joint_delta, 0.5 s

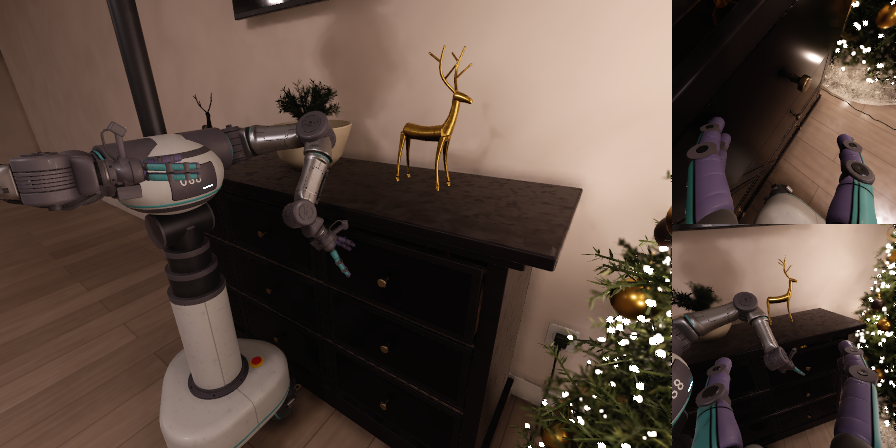R joints 142 75 47 126 7 -30 8, 294 -102 1003, 23 97 -7, 97 -23 -5, 83, tips 0 -50 96, 8 49 97, -8 49 97. L joints 103 27 41 108 54 73 32, 380 212 707, 45 46 -76, 51 -84 -21, 83, tips 0 50 96, 8 -52 95, -8 -49 97. Torso joints 179. Camera 819 -362 1120, -58 71 -40, 78 62 -4

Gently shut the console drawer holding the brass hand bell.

L511532479507480486490500t500500500i500494497m500500500
